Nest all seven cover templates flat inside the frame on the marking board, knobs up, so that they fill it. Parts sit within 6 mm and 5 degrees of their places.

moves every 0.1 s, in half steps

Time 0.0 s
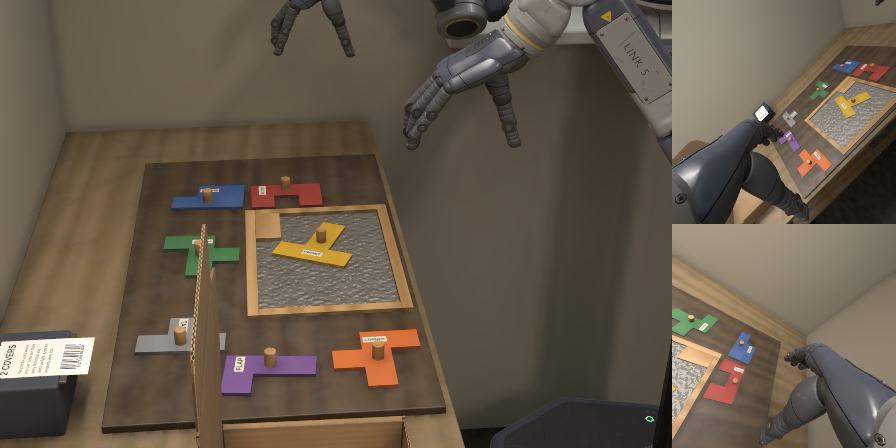C528 R488640661500600500401500514096t515488623i521606624m504606625r487607622l472604602e553636705 L534624537500600500599500485096t515512623i521394624m504394625r487393622l472396602e606630510

R503498502 L503498502
B502504500
B508515500
B515529500
B521541499
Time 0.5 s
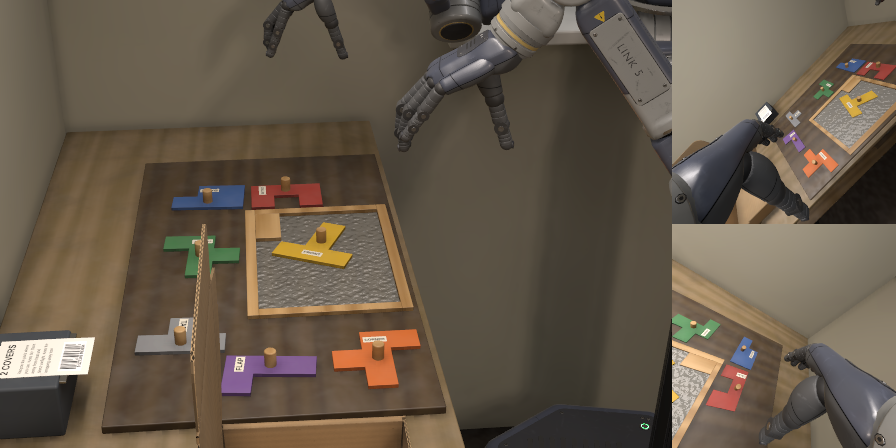C528 R483639655500600499401500514096t515488623i521606624m504606625r487607622l472604602e549636700 L529623531500600499599500485096t515512623i521394624m504394625r487393622l472396602e601630504

B524547499
B525547500
L504498501 B522541500
B516530500
B508516500
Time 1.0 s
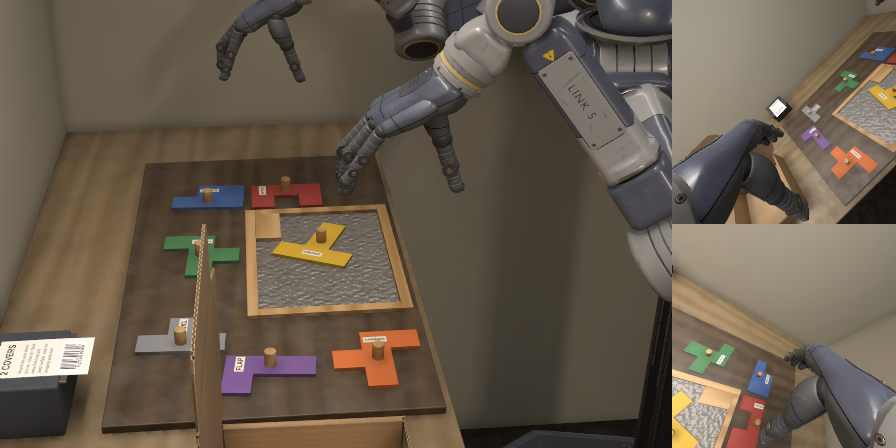C528 R467640633501600501401500514096t515488623i521606624m504606625r487607622l472604602e534636679 L513624509500600500599500485096t515512623i521394624m504394625r487393622l472396602e586630484

hold
hold
hold
hold
R496502492
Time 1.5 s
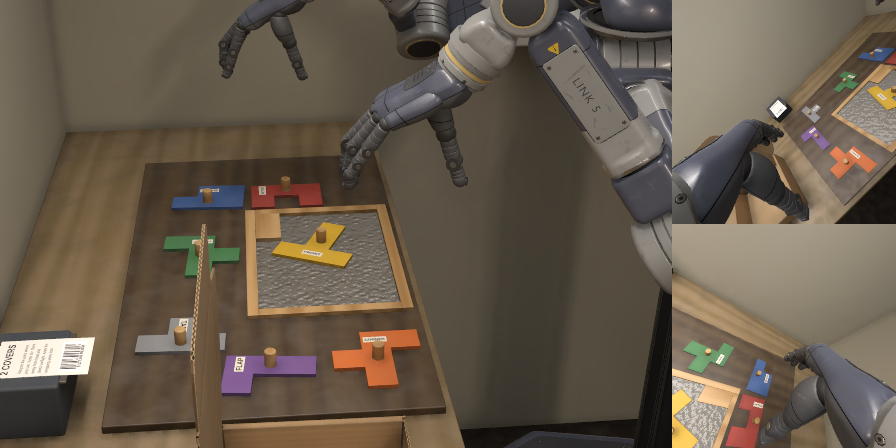C528 R468640634500600500401500515096t515488623i521606624m504606625r487607622l472604602e533636678 L514624510500600500599500485096t515512623i521394624m504394625r487393622l472396602e586630483

hold
hold
hold
hold
hold
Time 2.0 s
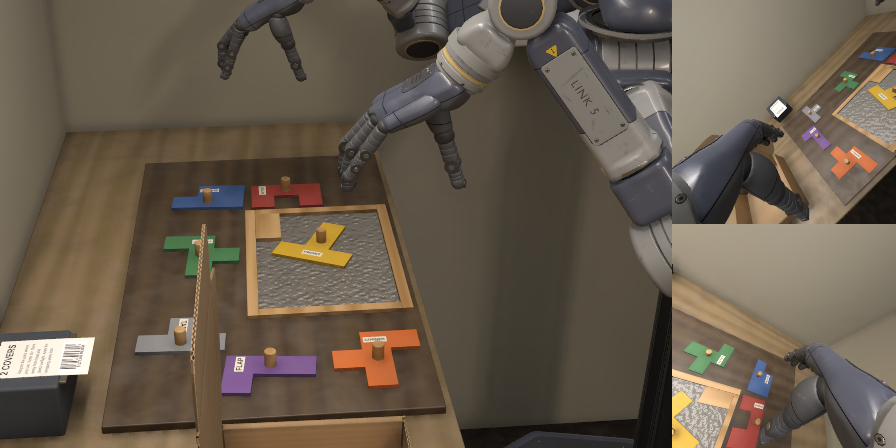C528 R468640634500600500401500515096t515488623i521606624m504606625r487607622l472604602e533636678 L514624510500600500599500485096t515512623i521394624m504394625r487393622l472396602e586630483

hold
Li501500500r500508501l500501501
Li502500500m501500500r500538496l502520507
Li502500500m502500500r502563471l505552498
Lr502552450l507562471
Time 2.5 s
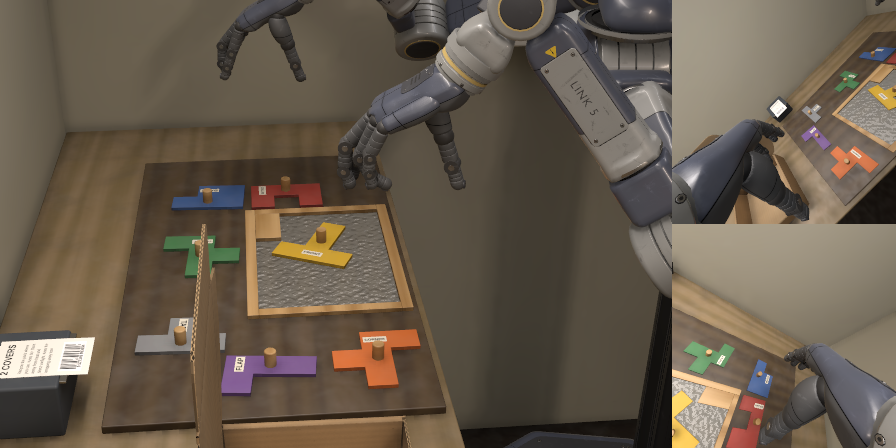C528 R468640634500600500401500515096t515488623i521606624m504606625r487607622l472604602e533636678 L514624510500600500599500485096t515512623i523395624m505394625r487435615l474421609e586630483

Lr502525452l505540452
Lr501504474l502512464
Ll500499483
hold
Lr500500499
Ri501500500r500492501l500499501 Ll500500499
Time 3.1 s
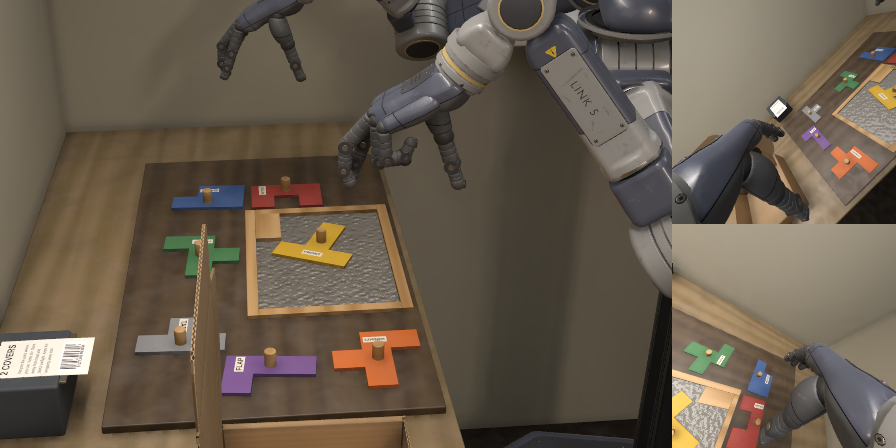C528 R468640634500600500401500515096t515488623i521606624m504606625r487607622l472604602e533636678 L514624510500600500599500485096t515512623i523394624m506394625r490460567l478461561e586630483

Ri502500500m501500500r500462496l502480507
Rm502500500r502438471l505448498
Ri502500500m502500500r502448450l507438471
Rr503475452l505460452
hold
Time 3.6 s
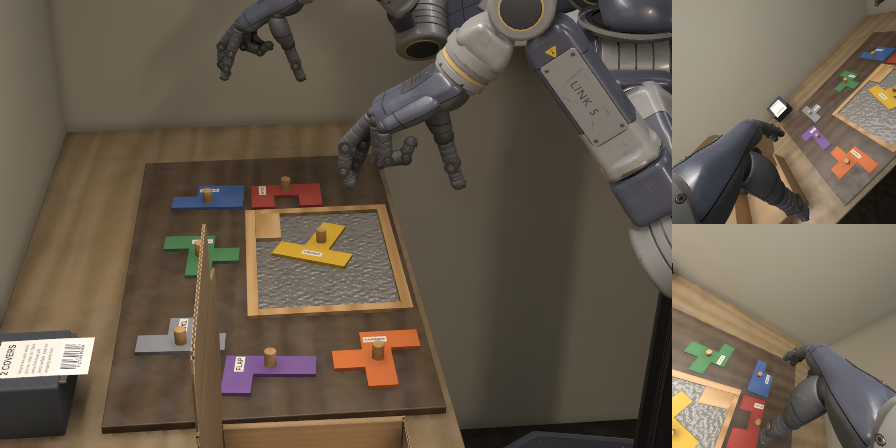C528 R468640634500600500401500515096t515488623i524605624m506606625r490540575l479538577e533636678 L514624510500600500599500485096t515512623i523394624m506394625r490460567l478461560e586630483

Rl500501483
Rl500501497
R509500495t500508501i500489501m500492500r500500499l500500498 Lt500492501i500511501m500508500
R518500483t500512501i500485501m500488500 Lt500488501i500515501m500512500
R532504464t500512501i500487500m500488500 Lt500488501i501513500m500512500
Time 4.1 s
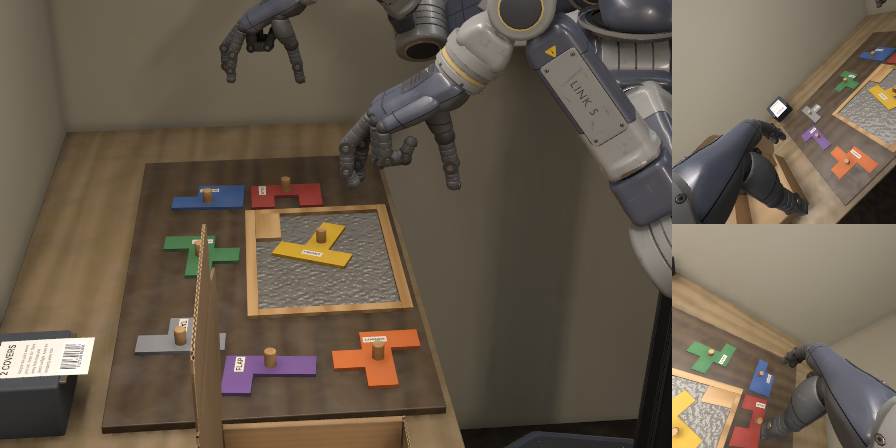C528 R470640632500600500401500514087t515495624i524595626m506599625r490540567l478539560e533637677 L514624510500600500599500485087t515505624i523405626m506401625r490460567l478461560e586630483

R548512444t500512500i500489500m500488500 Lt500488500i501511500m500512500
R558526431t500513500i500488500m500488500 Lt500487500i500512500m500512500
R558542431t500512500i500488500m500488500 Lt500488500i500512500m500512500
R554558440t500512500i500488500m500488500 Lt500488500i500512500m500512500
R545572451t500511500i500489500m500488500e519542482 Lt500489500i500512500m500512500
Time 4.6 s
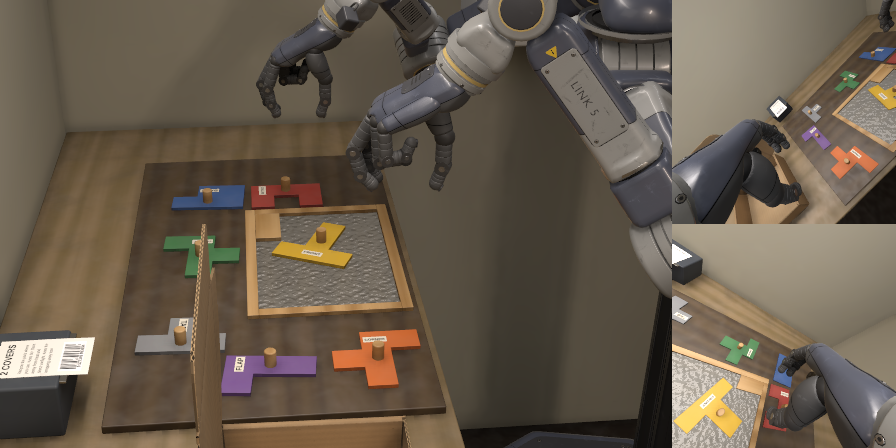C528 R483649615500600500401500514049t515514624i524576625m506580625r490540566l478539560e535644669 L514624509500600500599500485049t515486624i524424625m506420625r490460567l478461560e586630483

R536584460t500510500i500495500m500488500e525546491 Lt500490500i500505500m500512500
R529590469t500508500i500496500m500495500e531550496 Lt500492500i500504500m500505500
R521594479t500503500m500496500e536550500 Lt500497500m500504500
R515596487t500499500m500499500e538548504 Lt500501500i500501500m500501500
R510590493t500505499i499496499m500495499r500501499l501501499e535542507 Lt500495499i499504499m500505499r500500499l501500499
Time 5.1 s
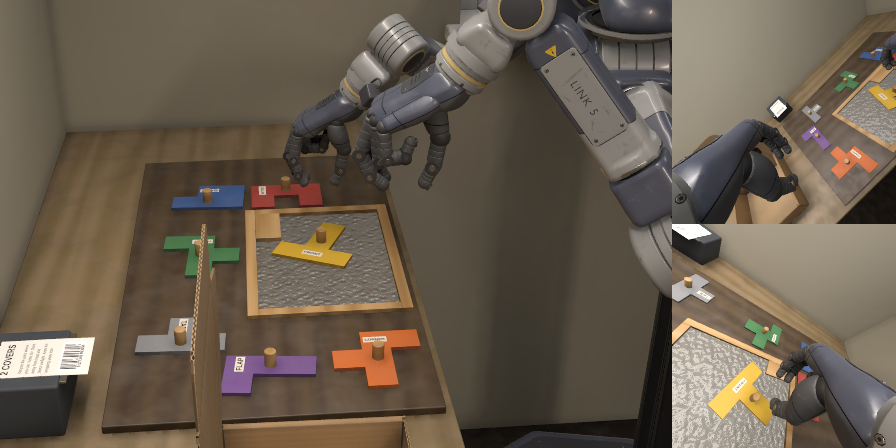C528 R490674607500600500401500515030t515523624i524569626m506569625r490540566l478539560e544657668 L514624510500600500599500485030t515477624i524431625m506431625r490460567l478461560e585630483

R505576496t500502500i500499500m500499500l501500500e531532506 Lt500498500i500501500m501501500
R504556498t500505499i500498499m500498499e524522506 Lt500495499i500502499m500502499
R503538502t500499500i500502500m500502500 Lt500501500i500498500m500498500
R503520502r500500501
R502506501
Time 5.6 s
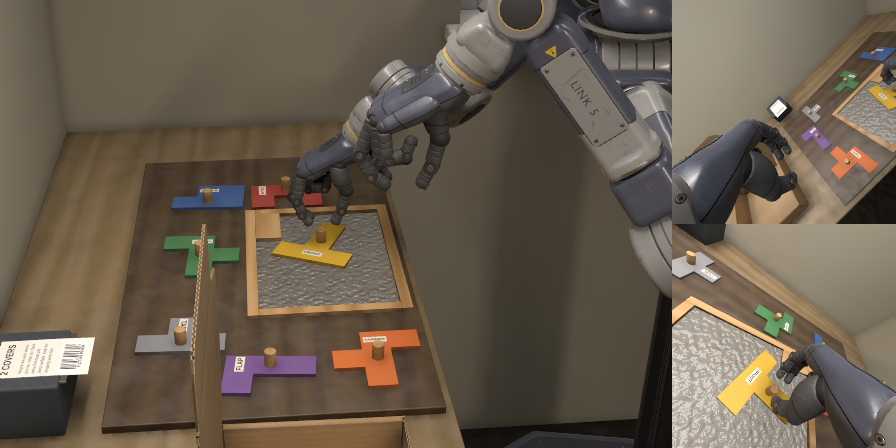C528 R491688606500600500401500514027t515526624i523568625m506568625r490541566l479539560e549663669 L514624510500600500599500485027t515474624i523432625m506432625r490460566l479461559e586630483

R502500501
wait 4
R503496502 L505496504
hold
hold
hold
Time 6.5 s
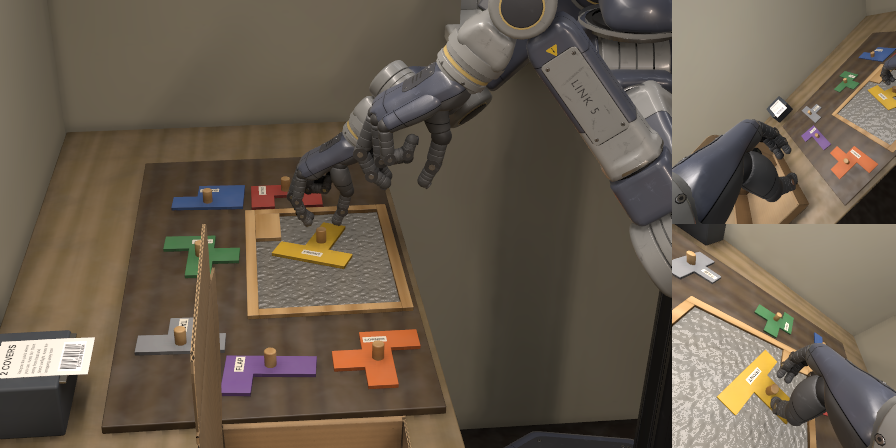C528 R491688606500600500401500515028t515525624i523568625m506569625r490540566l479539560e549663669 L514623510500600500599500485028t515474624i523431625m506432625r490460566l479461559e586630483

R502510501t500504500i500496500m500496500
R502522501
R503526502t500504500i500496500m500496500
R503522502t500503500i500496500m500496500
R502514501t500503500i500496500m500496500
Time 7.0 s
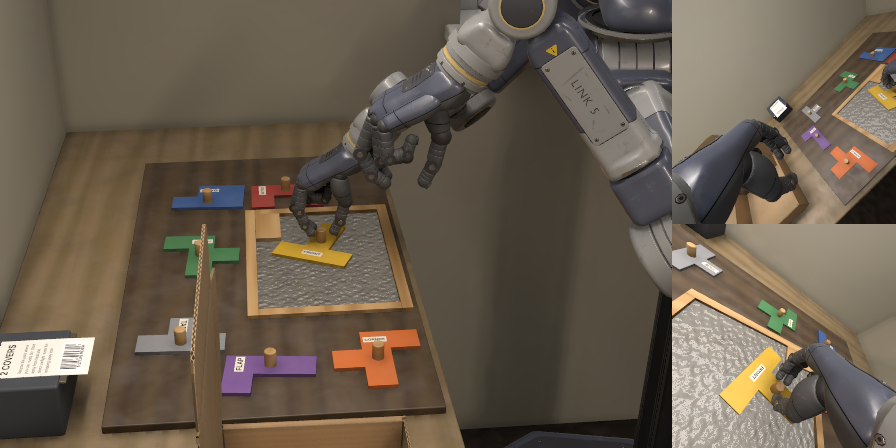C528 R491693606500600500401500514018t515530624i523564625m506564625r490540566l479539560e552665670 L514624510500600500599500485028t515474624i523431625m506432625r490460566l479461559e586630483

R502506501t500503500i500496500m500496500
R502502501t500503500i500496500m500496500
Rt500503500i500496500m500496500
Rt500503500i500496500m500496500
Rt500499500i500501500m500495500
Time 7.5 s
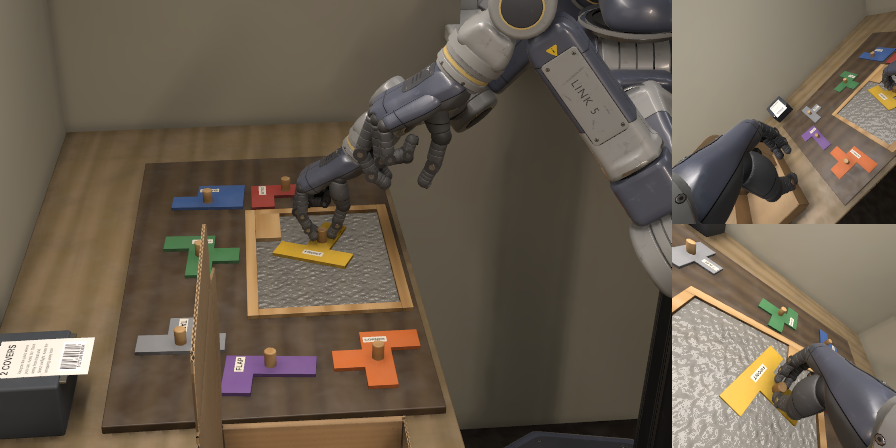C528 R491694606500600500401500514010t515533624i524559626m506558625r490540566l479539560e552665670 L514624510500600500599500485028t515474624i523431625m506432625r490460566l479461559e586630483

Rt500502499i500499499m500499499
R502496501t500507498i499497499m500499499r500500498l500501498
R502478501t501509498r500500497l500500497
R503458500499498502500t500506498
R507444498499482502500t501506499i500496499m500497499r500500497l500500497
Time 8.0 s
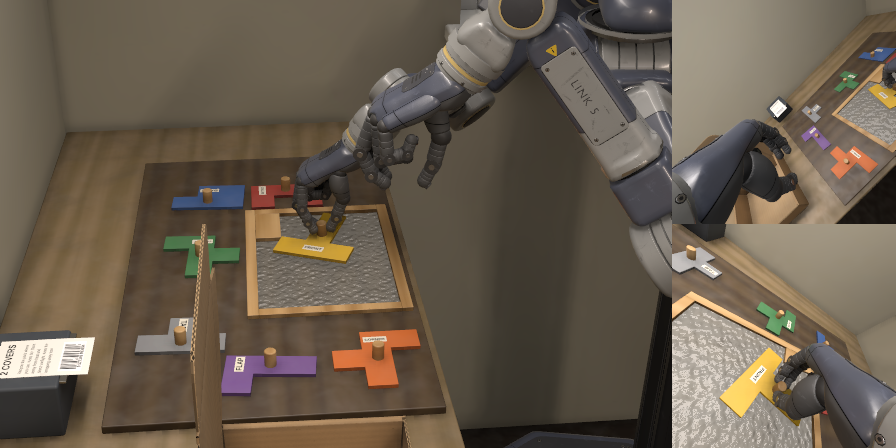C528 R491690606500600500401500514009t515534624i523559626m506558625r490540564l479539557e551664669 L514624510500600500599500485028t515474624i523431625m506432625r490460566l479461559e586630483

R508440496500464500500m500497498r500500497e481478521
R510458493500446500500m500496498l501501498e490482533
R513482490500434500500t500507498i499495498r500500497l501501498
R513496490500428500500t500508498l500501498
R514498488500426500500t501509497m500496499r500500497l500500498
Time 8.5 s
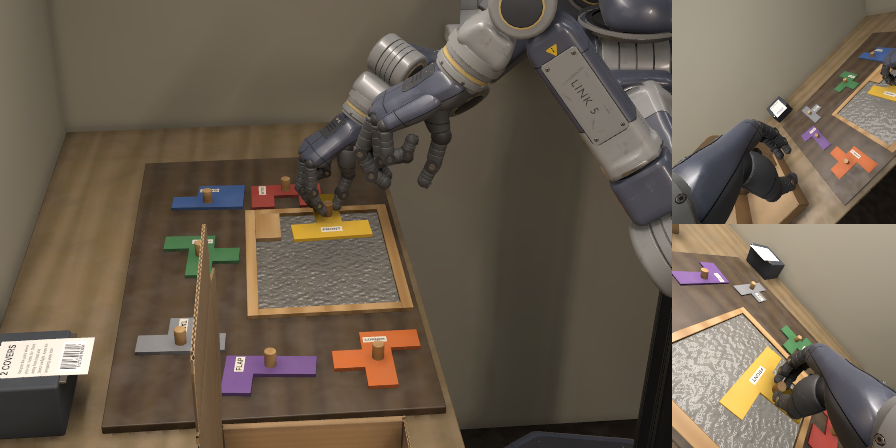C528 R493681603500600500407500463008t515534624i524558625m506557625r491540560l479540554e550661678 L514623510500600500599500485028t515474624i523431625m506432625r490460566l479461559e586630483

R514498488500426500500t501510497i499495499r499501498l500501498
R514498488500428500500r499501498e494482528
R513498490499428502500i498494498l500501499
R515498491500428500500
R516500489498426499500r500501499l500501499
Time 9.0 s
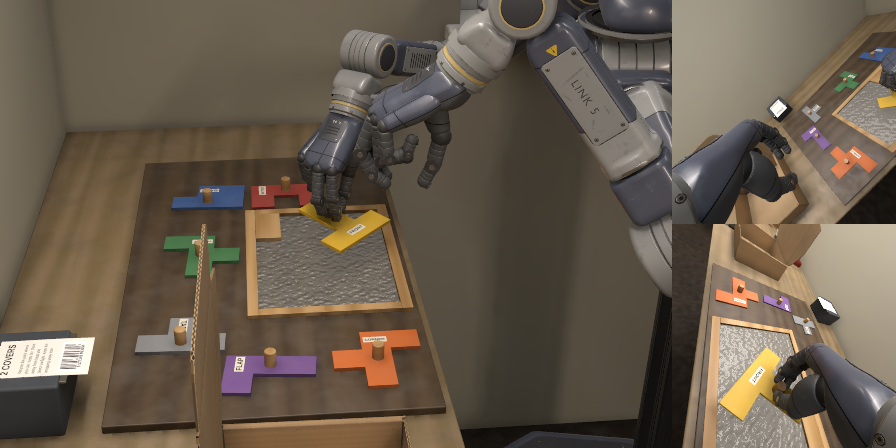C528 R496681600500600501451501413008t515535624i524558626m506557625r490541557l478541552e548657683 L514624510500600500599500485028t515474624i523431625m506432625r490460566l479461559e586630483

R514500488498426499500
R514498488500426500500
R514498488499428502500
R513506490499438502500
R512514491500450500500
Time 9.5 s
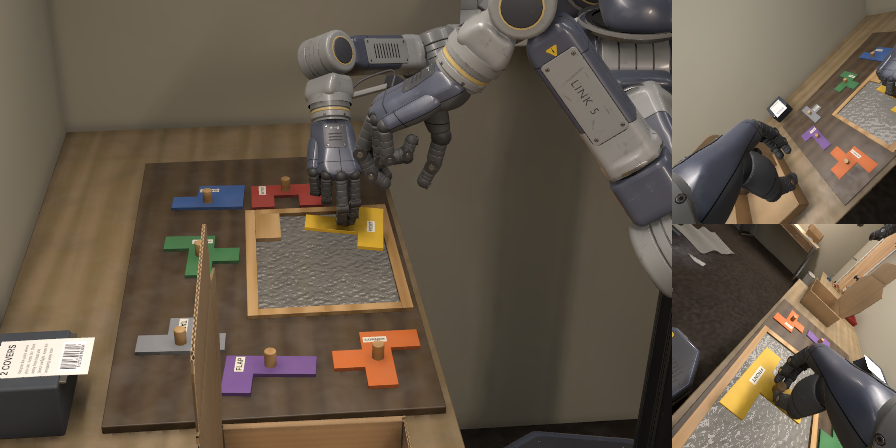C528 R500682596499600500515500401008t515535624i523558625m506557625r490542556l478542551e541651678 L514624510500600500599500485028t515474624i523431625m506432625r490460566l479461559e586630483

R508520496500470500500
R504522501500488500500
R505516504
hold
Rt502509497i499494498r500501499
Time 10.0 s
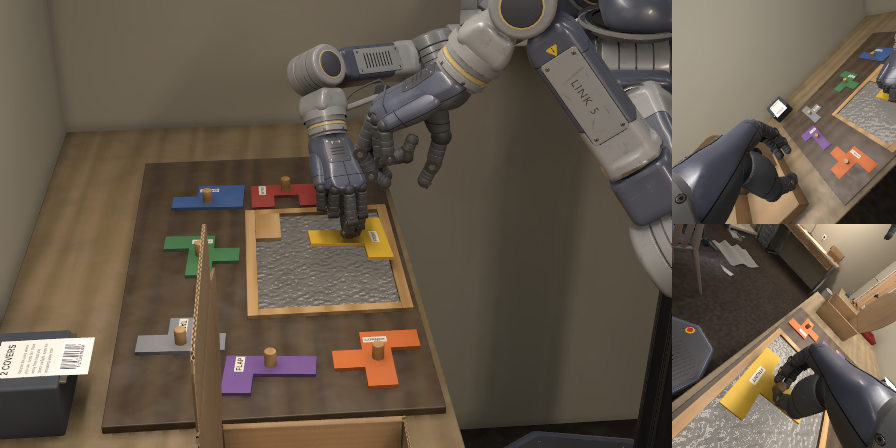C528 R501686596500600500528500404008t515535624i523558625m506557625r490542556l478542551e540651675 L514624510500600500599500485028t515474624i523431625m506432625r490460566l479461559e586630483

hold
Rr500499502
R502498501i499495499r499499502
hold
Ri499495498r500499502
